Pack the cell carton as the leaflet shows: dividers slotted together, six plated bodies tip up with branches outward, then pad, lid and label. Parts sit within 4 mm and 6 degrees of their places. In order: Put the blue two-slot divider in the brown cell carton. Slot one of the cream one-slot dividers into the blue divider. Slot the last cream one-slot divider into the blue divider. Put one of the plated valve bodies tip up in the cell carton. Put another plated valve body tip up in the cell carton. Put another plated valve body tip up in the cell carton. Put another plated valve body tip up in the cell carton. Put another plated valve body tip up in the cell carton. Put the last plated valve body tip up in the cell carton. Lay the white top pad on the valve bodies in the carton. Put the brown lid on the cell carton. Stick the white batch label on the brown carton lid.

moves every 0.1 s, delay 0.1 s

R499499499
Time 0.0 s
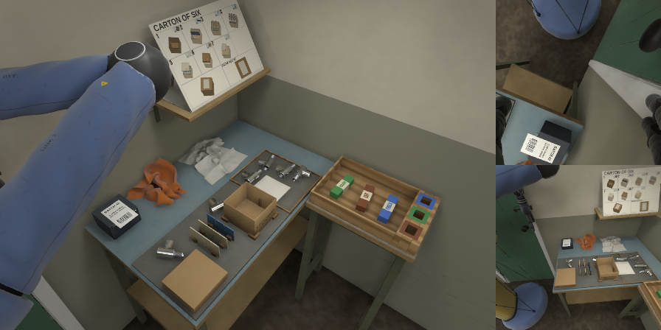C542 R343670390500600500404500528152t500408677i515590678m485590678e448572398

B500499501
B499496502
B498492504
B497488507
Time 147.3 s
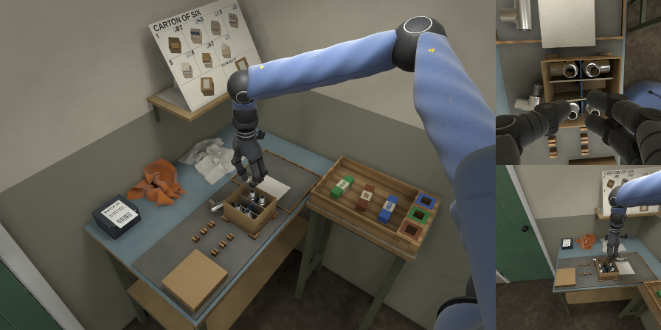C542 R502696459503600495562494422024t500476676i515522677m485522678e599574436

R505498536502534500500t500475500i500526500m500525500e501509502
R504500536502533500500t500474500i500527500m500527500e498512503
R504503536503533500500t500477500i500523500m500524500e496517504
R505508535503534500500e496516503
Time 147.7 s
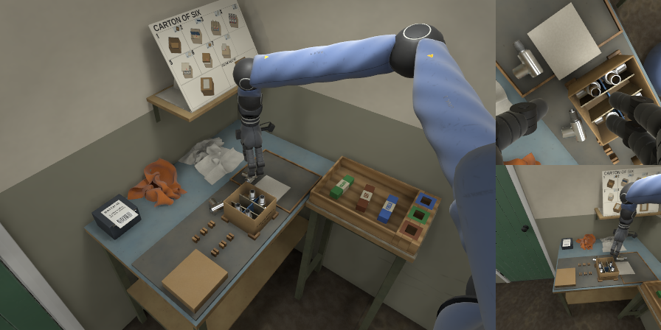C542 R504696474501600495521495402079t500448677i515550678m485549678e599577436

R504512535503534500500t500493500
R504516535503533499500i500503500
R504522534503532499500
R504529532502530499500
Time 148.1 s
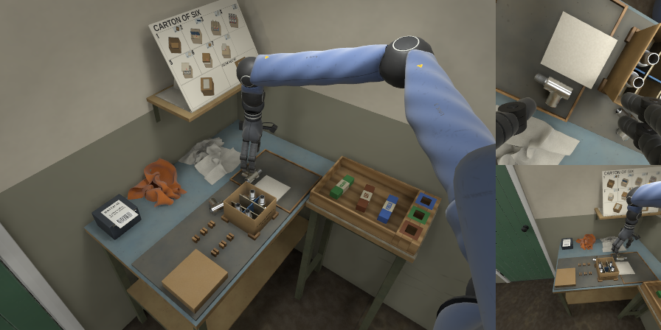C542 R506705493500600498463499407100t500438677i515560678m485560678e595587438

R503536526502524500500
R502540519502518500500
R502534510501511500500
R501524503e492517501
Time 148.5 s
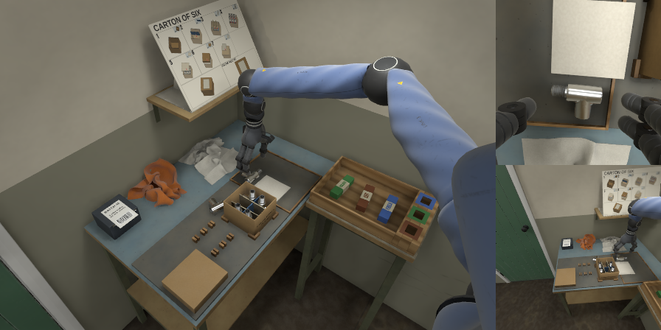C542 R507720502501600498438499421100t500438677i515560678m485561678e589597439

R500512499502501501500
hold
hold
hold
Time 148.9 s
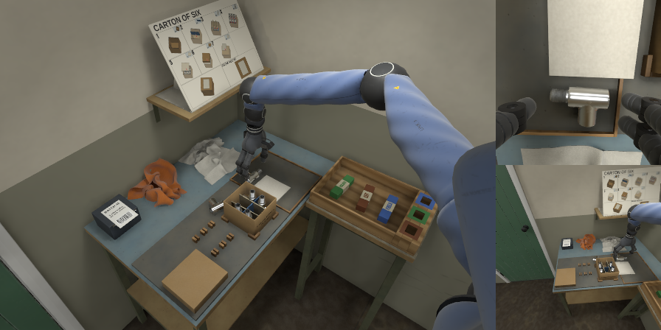C542 R507725502500600500436500423100t500438677i515560678m485561678e589601439

R499504499500501499500
R498510499
R498513499501501500500
R500514498
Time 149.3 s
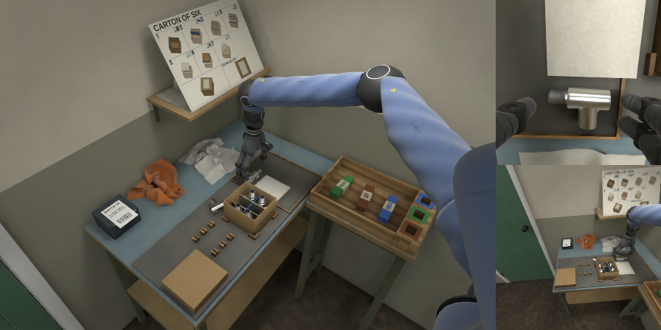C542 R506728503501600500435500424100t500438677i515560678m485561678e587603439

R501513498500500500500
R500510498
R499507499
R500504499
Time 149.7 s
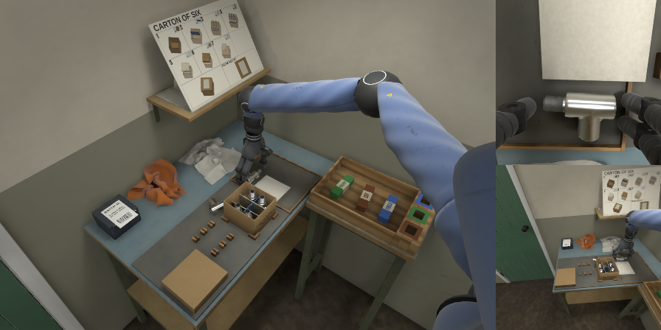C542 R506735503500600500435500424100t500438677i515560678m485561678e586607439

hold
hold
R500498498
hold
Rt500506500i500495500m500496500
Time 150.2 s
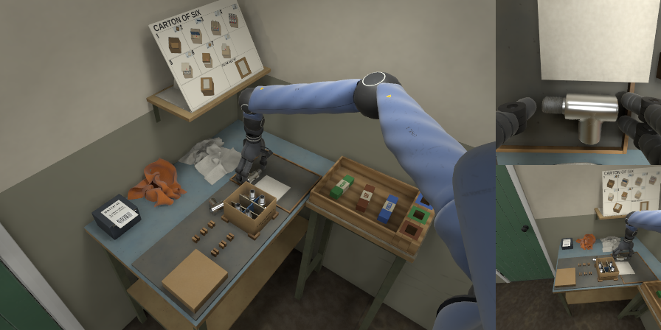C542 R506735503500600500435500424100t500438677i515560678m485561678e586608439

Rt500513500i500488500m500488500
Ri500488500m500488500
Ri500488500m500488500
Rt500496500i500498500m500499500
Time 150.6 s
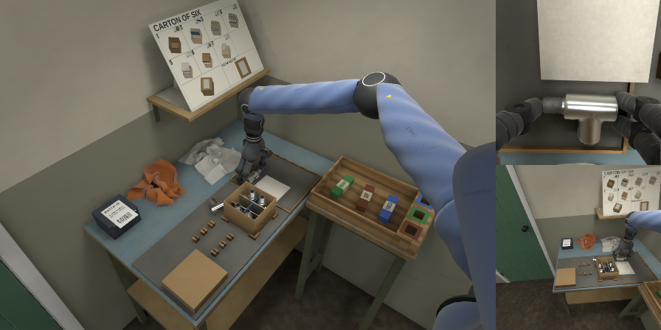C542 R506735503500600500435500424083t500446677i515552678m485552678e586608439

Rt500503500i500494500m500496500
Rt500510499i500491499m500492499
Rt500513499i500490499m500491499
Rt500516499i500486499m500487499
Rt500516498i500486499m500487499
hold
Rm500487499
hold
R500497498
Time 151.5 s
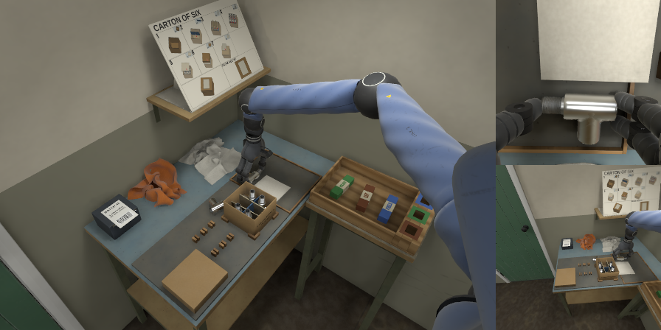C542 R506735503500600500435500424081t500447677i515551678m485551678e586608439

R500493499501501500500
R501488500501504500500
R504486505500515500500
R506486510500527500500
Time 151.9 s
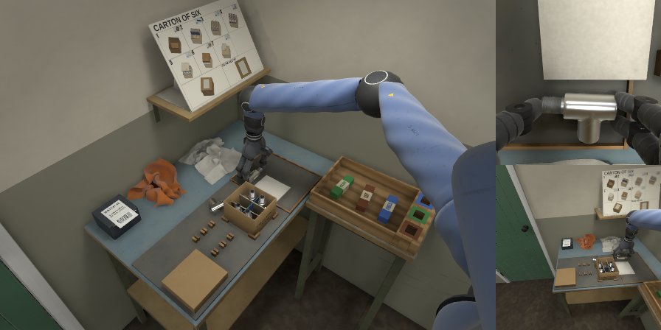C542 R507733503500600500430500428081t500447677i515551678m485550678e587607439

R508491511500533500500
R508495512500534500500t500514499i500479498m500492499e492510500
R509498512500533500500e491511500
R508500512500533500500e490513499
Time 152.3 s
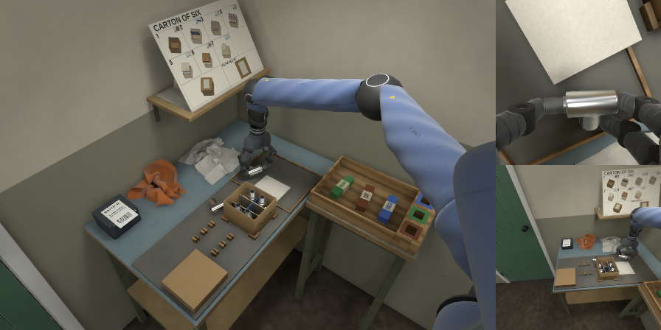C542 R510730509500600500404500471071t500451676i515553678m485536677e588609439

R508507510500530499500
R507510508501525499500
R504509504501514500500t500514498m500497500
R503508500i500488498m500491499
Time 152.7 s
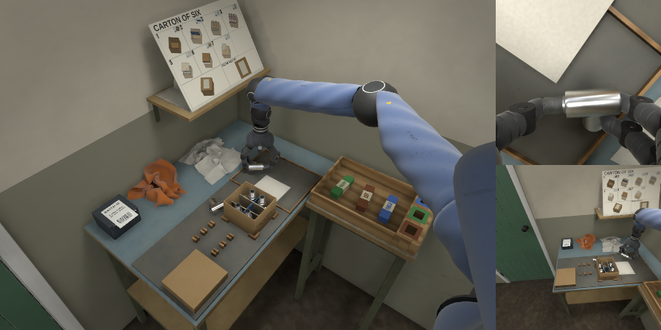C542 R513733514500600500401500512068t500451676i515546678m485539676e586614439

R503507500
hold
Ri500487498m500494500
hold
R500498499500500500500
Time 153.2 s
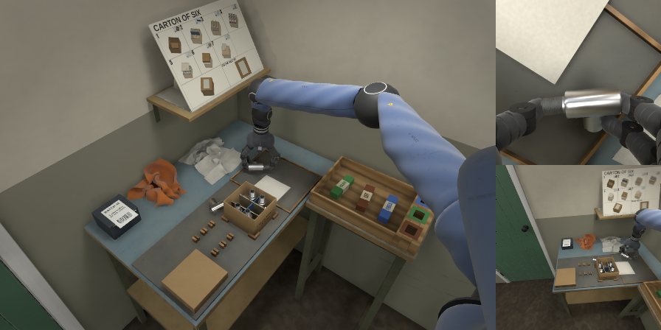C542 R513733514498600500401498513069t500452676i515546677m485539676e587615439

hold
hold
hold
hold
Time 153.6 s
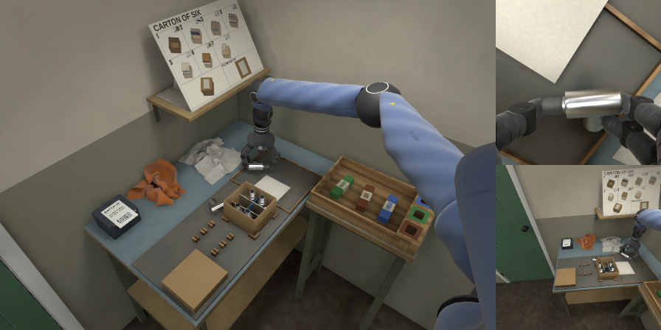C542 R513733514498600500401498514069t500452676i515546678m485540677e588615439

R500497498500500500500
hold
hold
hold
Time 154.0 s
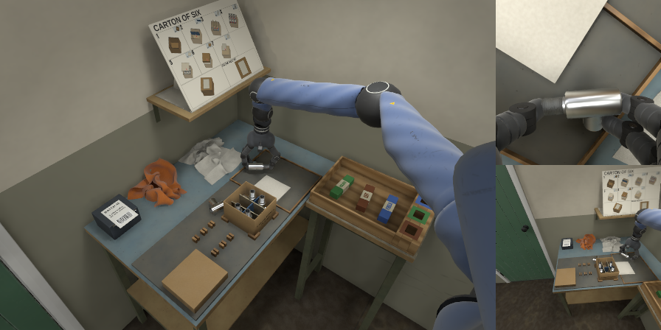C542 R513733514498600500401498514069t500452676i515546678m485540677e589614439

hold
R500498498t500507500i500492500m500496500
Rt500501500i500499500m500499500
Rt500499500i500501500m500501500
